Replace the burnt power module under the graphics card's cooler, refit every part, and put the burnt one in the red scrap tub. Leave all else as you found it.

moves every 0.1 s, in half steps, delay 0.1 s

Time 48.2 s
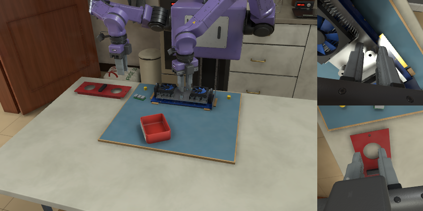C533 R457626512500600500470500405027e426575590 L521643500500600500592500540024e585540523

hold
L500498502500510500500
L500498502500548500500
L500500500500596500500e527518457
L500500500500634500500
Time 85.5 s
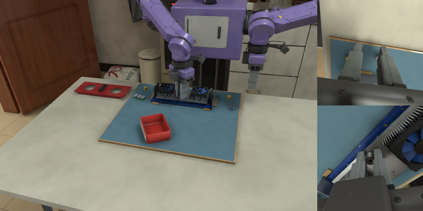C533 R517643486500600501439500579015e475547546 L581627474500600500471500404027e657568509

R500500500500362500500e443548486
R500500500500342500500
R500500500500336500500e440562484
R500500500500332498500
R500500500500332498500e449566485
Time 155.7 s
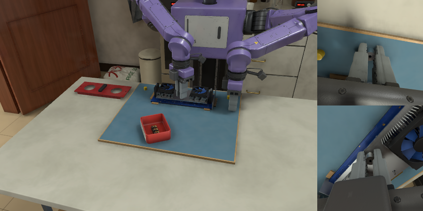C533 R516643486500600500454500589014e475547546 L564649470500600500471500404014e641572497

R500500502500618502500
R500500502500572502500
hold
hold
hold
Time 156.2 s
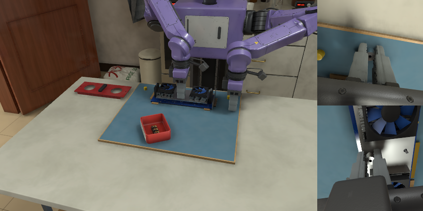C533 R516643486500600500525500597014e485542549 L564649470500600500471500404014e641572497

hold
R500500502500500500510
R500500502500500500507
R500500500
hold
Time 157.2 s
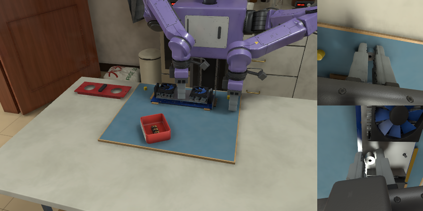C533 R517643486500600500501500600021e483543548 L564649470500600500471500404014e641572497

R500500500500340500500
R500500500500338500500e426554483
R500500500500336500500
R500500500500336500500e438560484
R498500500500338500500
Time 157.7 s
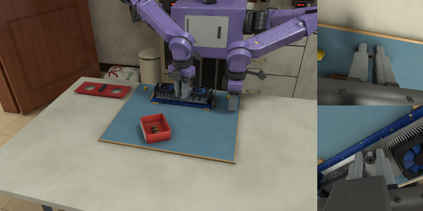C533 R517643486500600500414500552021e470551545 L564649470500600500471500404014e641572497

R498500500502338500500e449562487
R500500500502338500500
R500500498500336500500e459564485
R500500500500336500500
R500500500500336498500e466562490
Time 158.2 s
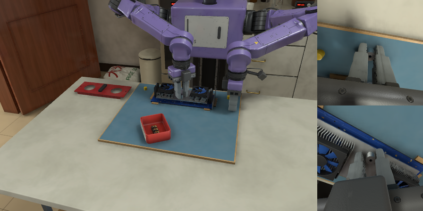C533 R517643486500600500413500450021e460562542 L564649470500600500471500404014e641572497

R500500500500338500500
R500500500500338500500e474562490
R500500500500336500500
R500500500500336500500e480562491
R500500500500336500500
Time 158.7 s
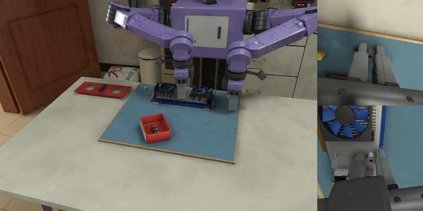C533 R517643486500600500501500400021e455573541 L564649470500600500471500404014e641572497

R500500500500336500500e485560495
R500500500500336500500
R500500500500336500500e493556493
R500500500500338500500
R498500500500338498500e495560495
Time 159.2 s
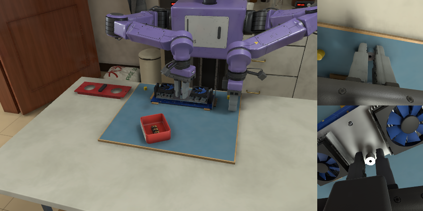C533 R517643486500600500588500452021e452584539 L564649470500600500471500404014e641572497

R498500500500336498500
R500500500500344500500e499558496
R500502500500384500500
R500502500500430500479
R500500500
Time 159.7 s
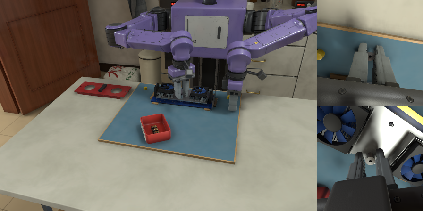C533 R517643486500600500589500545021e452594538 L564649470500600500471500404014e641572497

hold
hold
R500500500500508500500
R500500500500548500500
R500500500500594500500e498470502
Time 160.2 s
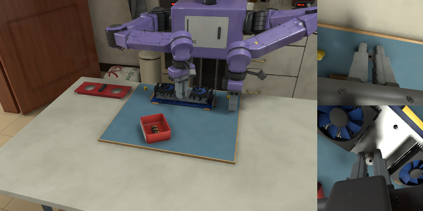C533 R516643486500600500586500551014e452595538 L564649470500600500471500404014e641573497

R500500500500634500500
R500500500500654500500e501450504
R500500500500660500500
R500500500500664500500e505446505
R500500500500664502500
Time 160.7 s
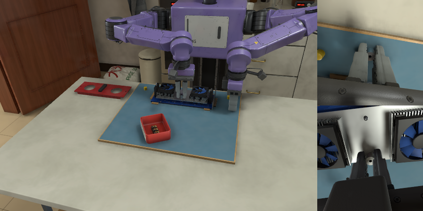C533 R517643486500600500595500468014e452588539 L564649470500600500471500404014e641572497

R500500500500664502500e509444506
R498500500500664502500
R498500500500664500500e513448506
R498500500500666500500
R498500500500666500500e519446507
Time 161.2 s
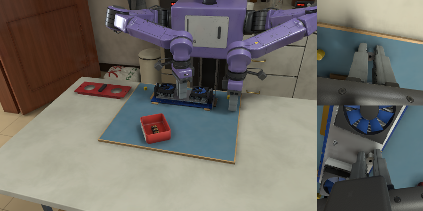C533 R517643486500600500518500402014e453577540 L564649470500600500471500404014e641572497

R498500500500666500500
R498500500502664500500e528442507
R498500502502664502500e530442509
R498500502502664502500
R498500502500664502500e539442511
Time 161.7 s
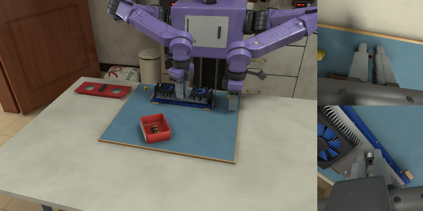C533 R517643486501600500422500437014e458566542 L564649470500600500471500404014e641572497

R498500502500666500500
R498500502500664502500e547442512
R498500502500664500500
R500500502500664500500e557444514
R500500502500664502500
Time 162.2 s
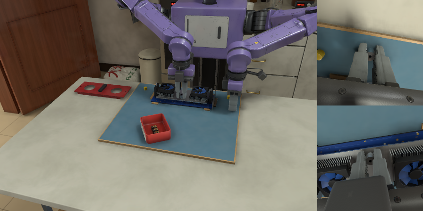C533 R517643486500600500407500537014e465555544 L564649470500600500471500404014e641572497

R500500502500666502500e568450514
R500500502500666502500
R500500502500666502500
R500500502500656500500e574460515
R500500502500616500500
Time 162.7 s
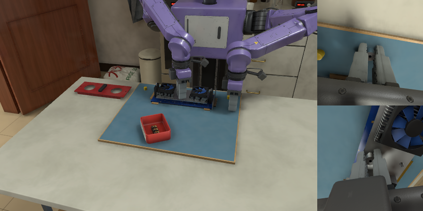C533 R516643486500600500489500599014e478545547 L564649470500600500471500404014e641572497

R500500502500570500500
hold
hold
hold
hold
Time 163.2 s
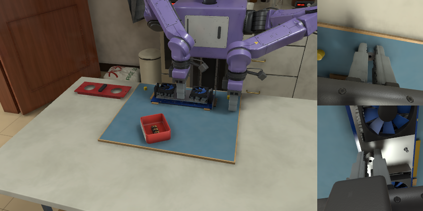C533 R517643486500600500529500596014e485542548 L564649470500600500471500404014e641572497

R500500500500500500510
R500500500500500500507
R500500500500492500500
R500500500500452500500
R500500500500404500500e454524490
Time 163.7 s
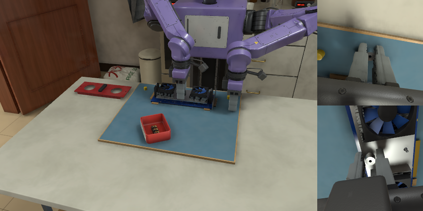C533 R517643486500600500528500596021e485542548 L564649470500600500471500404014e641572497

R500500500500366500500
R500500500500346500500e424544483
R498498500500338500500
R500500500500336500500e426554483
R498500500500334500500
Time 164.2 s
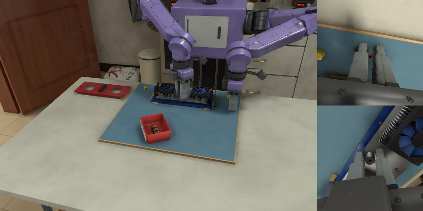C533 R517643486500600500445500583021e475548546 L564649470500600500471500404014e641572497

R500500500500334500500e438560484
R498500498500334500500
R500500498500334500500e449562485
R500500498500336498500
R500500500500334500500e457564487
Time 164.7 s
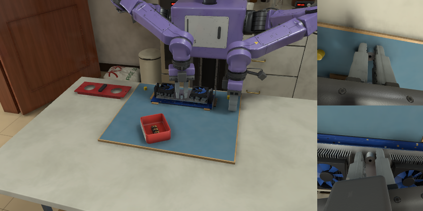C533 R517643486500600500400500491021e463558543 L564649470500600500471500404014e641572497

R500500500500334500500
R500500500500334500500e468562489
R500500500500336500500
R500500500500334500500e476562490
R498500500500334500500
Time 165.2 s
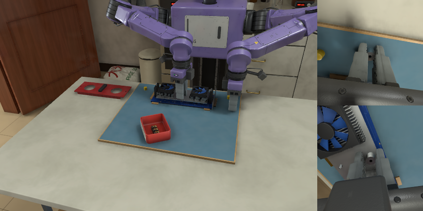C533 R517643486500600500461500408021e456570541 L564649470500600500471500404014e641572497

R500500500500334500500e482562491
R500500500500334500500
R500500500500334500500e488560492
R500500500500334500500
R500500500500342500500e491556495
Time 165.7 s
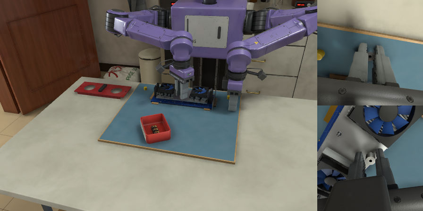C533 R517643486500600500562500422021e453580540 L564649470500600500471500404014e641572497

R500500500500382500500
R500500500500430500479
hold
hold
hold
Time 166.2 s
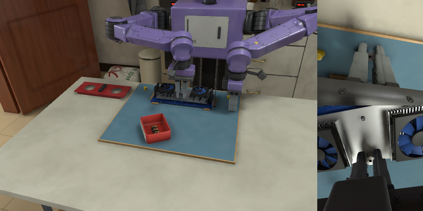C533 R517643486500600500596500473014e452587539 L564649470500600500471500404014e641572497

R500500500500506500500
R500500500500546500500
R500500500500594500500e503468504
R500500500500634500500
R500500500500654500500e507454505
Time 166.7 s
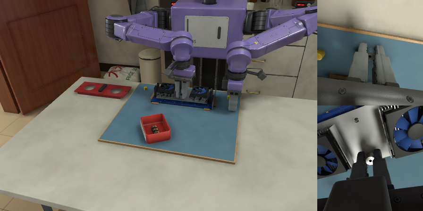C533 R517643486500600500587500450014e452586539 L564649470500600500471500404014e641572497

R500500500500662500500
R500500500500664500500e513448506
R500500500500666500500
R500500500500664500500e519444507
R500500500500666502500
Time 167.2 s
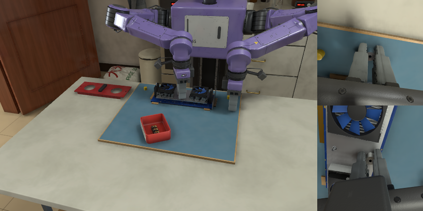C533 R517643486500600500500500400014e454576540 L564649470500600500471500404014e641572497

R500500500500664502500e524446508
R500500500500666502500
R500500500500664500500
R500500500500666500500e537440512
R500500500500664500500
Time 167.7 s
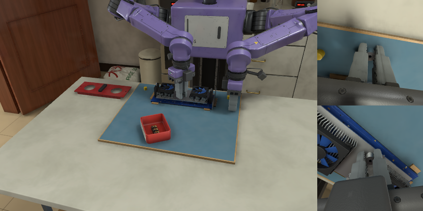C533 R517643486500600500413500452014e459565542 L564649470500600500471500404014e641572497

R500500502500666500500e543444513
R500500502500664500500
R500500502500666502500e553444513
R500500502500664502500
R500500502500666502500
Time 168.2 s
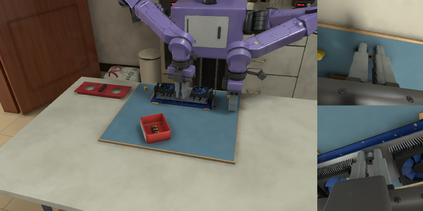C533 R517643486500600500416500554014e467554544 L564649470500600500471500404014e641572497

R500500502500658500500e566452515
R498500500500618500500
R498500500500570500500
hold
hold
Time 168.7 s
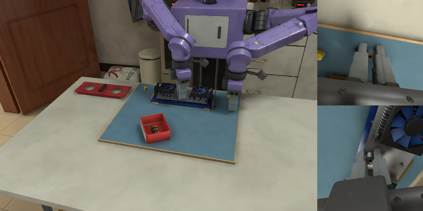C533 R517643486500600500481500598014e477545547 L564649470500600500471500404014e641572497

hold
hold
R500500500500500500513
hold
hold
hold
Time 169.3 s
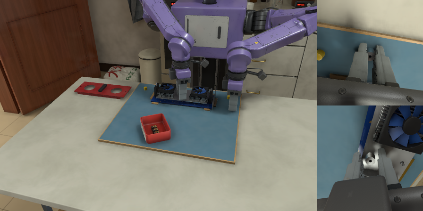C533 R516643486500600500484500599027e478545547 L564649470500600500471500404014e641572497

R500496502 L500496500
R500482502 L500484500
R498462502 L498466502500496500500
R494442503500498500500 L487444508500486500500
R485430507500494500500 L475428517500472500500
R468432512500488500500e468482538 L457416530500452500500e468444514
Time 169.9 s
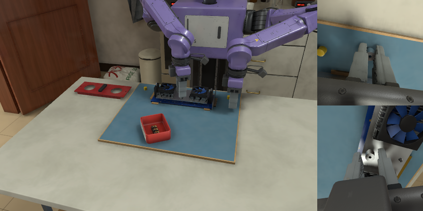C533 R516639486500600500484500599027e478544549 L564645470500600500472500404014e641570498

R447442522502482500509e451486543 L440412541500436500500e454434516
R418456533502472500500e426494554 L430416551500422500500e441428521
R396466543500462500500e410500565 L422424554502416500500e431424524
R379478550500456500500e399508573 L421444557502412500500e425430525
R373486553500454500500e396518575 L419464557502410500500e419436526
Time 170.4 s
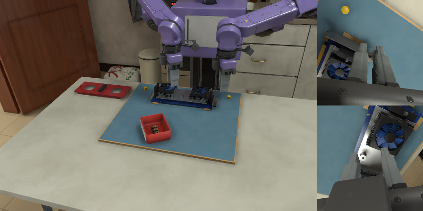C533 R506628490500600500471500596036e468541557 L554630477500600500511500401014e632558501

R366502556500450502500e396530577 L415486560500404500500e411442528
R362516557500448502500e394542580 L410502563500400500500e402446534
R354528560502446502500e395556586 L408514565500396500500e397452537
R350534561502446502500e398568589 L406522565500396500500e392458542
R349538563502446500500e405578594 L410532563500400502500e394468543
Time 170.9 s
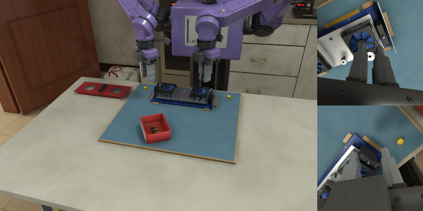C533 R481628500500600500442501582036e448546573 L537626488501600500567500426014e615547506

R349540563500444500500e412588597 L417540557500406502500e398478542
R349542563500444500500e422596599 L435542546500424502500e416488533
R351540563500444502500e434602597 L451536533500444502500e435494526
R353540563500446502500e445612593 L471524521500466500500e462498515
R360538559502448502500e454624583 L486514511
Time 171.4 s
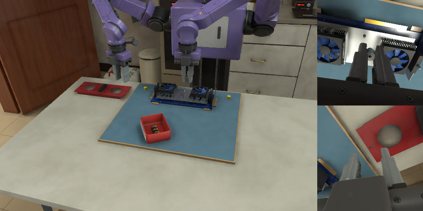C533 R453635512501600499417501556036e431563591 L523633498500600500597500474014e597542514

R385534549502456502500e465618569
R411526536502468502500e478598547
R445516524501480504500
R470508511
R489502506500496502500
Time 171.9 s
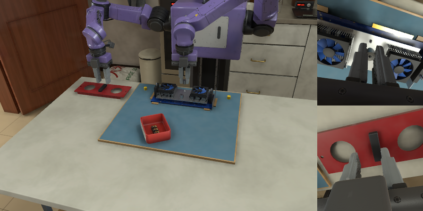C533 R432641520501600500405501532036e424583604 L521635500500600500598500482014e594542514

hold
R498500500
hold
R500504500 L500502500
R500518500 L502512502
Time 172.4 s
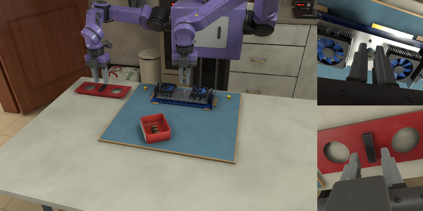C533 R430641521500600500405500530036e424585605 L521635500500600500598500481014e594542514

R500536498 L503526504
R500546498 L503538504
R500544498 L501542504
R500532500 L500538502
L500530502
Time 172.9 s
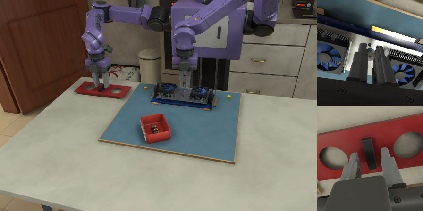C533 R430647521500600500405500530036e424585604 L521639500500600500598500481014e593543514

L500520500
hold
R500500500 L500504500
R500500500500500500464
hold
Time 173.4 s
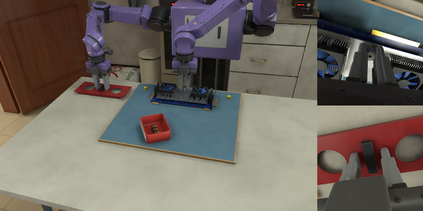C533 R430649521500600500405500530036e424586604 L521643500500600500598500481014e591545513

hold
hold
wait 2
L500502500500548502500e514518477
L500504500500598502500
L500504500500642502500e536550439
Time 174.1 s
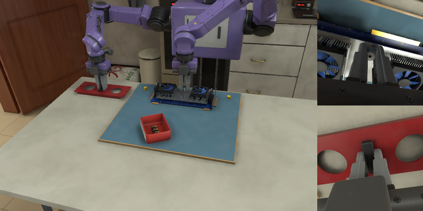C533 R430649521500600500405500530015e424586604 L521643500500600500596500473014e592545513

L500504500500662500500
L500504500500668500500e535566435
L500504500500670500500
L498504500500672500500e531572444
L498502500500672500500
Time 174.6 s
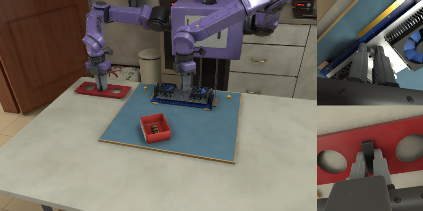C533 R430649521500600500405500530015e424586604 L521643500500600500527500404014e598554502

L498502500500672500500e525574455
L498504502500672502500
L498504502500672502500e520576464
L498502502500672500500e516578467
L498504502500672500500
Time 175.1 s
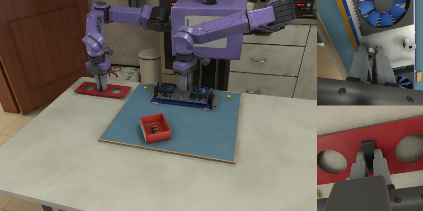C533 R430649521500600500405500530015e424586604 L521643500500600499426500433014e602567494

L498504502500672500500
L501504504500672500500e511570480
L501504504500672500500e507572483
L501504504500672500500
L501504504500672500500e500578488
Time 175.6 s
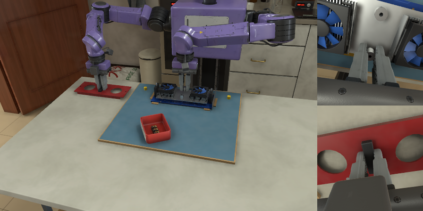C533 R430649521500600500405500530015e424586604 L521643500500600499407500536014e604580490

L501504504500672500500
L503504504500664500500e501572494
L502502502500622500500
L502502502500574500500
hold
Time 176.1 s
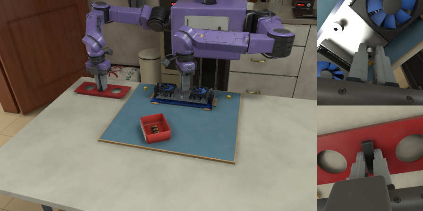C533 R430649521500600500405500530015e424586604 L521643500499600500480500598014e604592488

hold
hold
hold
L502502502502502500510
L502502502500502500507
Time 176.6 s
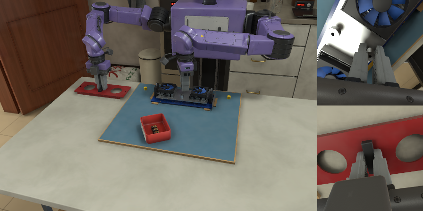C533 R430649521500600500405500530015e424586604 L521643500499600500488500599017e604594488

L502502500500492500500
L500500500500452500500e498486500
L500500500500404500500
L500500500500366500500e501446504
L500500500500346500500e501440506
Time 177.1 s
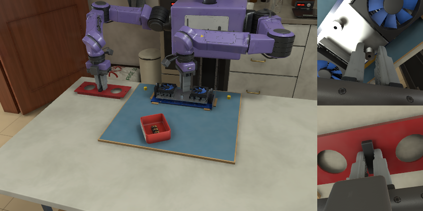C533 R430649521500600500405500530015e424585604 L521643500499600500464500593021e604593488

L500500500502338500500
L500498500502334500500e498436511
L500498498500334500500
L502498498500334500500e495436515
L500498500500334500500
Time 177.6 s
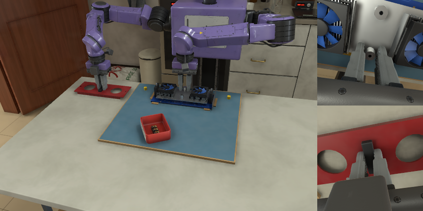C533 R430649521500600500405500530015e424586604 L521644500500600500401500515021e604581490

L500500500500334502500e492436522
L500500500500334500500
L502500500500334500500e487434529
L502498500502334500500
L500498500500334502500e484436535
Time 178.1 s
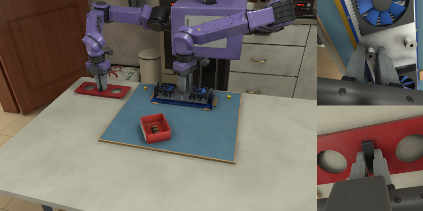C533 R430649521500600500405500530015e424586604 L521644500500600499440500420021e602568494

L500500500500334500500
L500500500500334500500e477436545
L500500500502334500500
L500498498500334500500e473440552
L500498498500334500500
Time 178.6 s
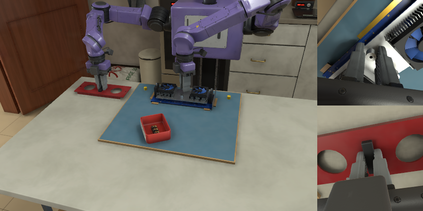C533 R430649521500600500405500530015e424586604 L521644501500600500542500409021e598555502

L500500498500334500500
L502500500500334500500e465446565
L500500500500342502500
L500498500500382502500
L500498498500428502479
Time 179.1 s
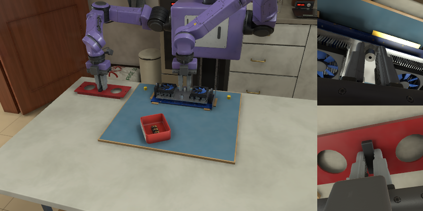C533 R430649521500600500405500530015e424586604 L521644501500600500600500492021e591545513

hold
L500500500500490500500
hold
L502500500500508500500
L502500500500550500500e516516475
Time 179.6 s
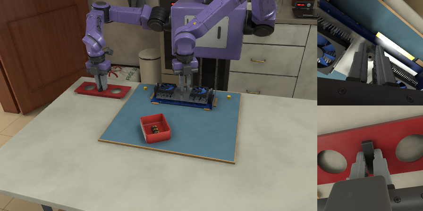C533 R430649521500600500405500530015e424586604 L521643500500600500599500514014e589542517

L502500500500598500500
L502500500500638500500e536544439
L500500500500658500500
L500500500500666500500e537558433
L500500500500668500500
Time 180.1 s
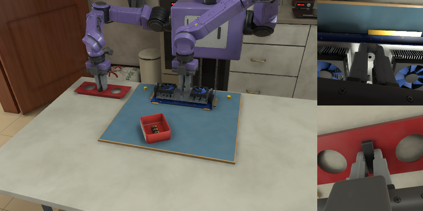C533 R430649521500600500405500530015e424586604 L521643500500600500586500448014e594547510

L500500500500670500500e534568439
L498500500500670500500
L498500500500670500500e527572448
L498500500500670500500
L498500500500670502500e523572457
